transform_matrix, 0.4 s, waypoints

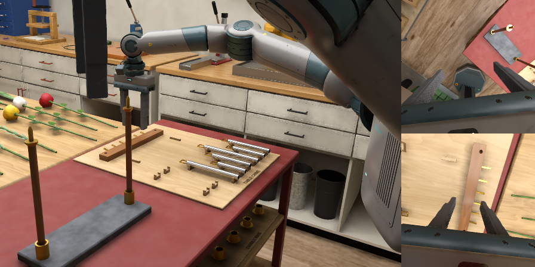R 732 -534 88, 0 1 -100, 92 -39 -1, 62. L 620 205 418, 0 0 -100, 42 -91 0, 128. Base. Camera 431 755 550, 6 -94 -35, -100 -8 5
right matrix: 0.394 0.919 -0.003 0.732 0.919 -0.394 0.009 -0.534 0.007 -0.006 -1.000 0.088; gripper: 0.062
left matrix: 0.907 0.421 0.000 0.620 0.421 -0.907 -0.003 0.205 -0.001 0.003 -1.000 0.418; gripper: 0.128
base: 0.000 0.000 0.000

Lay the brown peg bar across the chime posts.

right matrix: 0.436 0.900 0.003 0.734 0.900 -0.436 -0.001 -0.536 0.000 0.003 -1.000 0.023
left matrix: 0.907 0.421 0.000 0.620 0.421 -0.907 -0.004 0.205 -0.002 0.003 -1.000 0.418
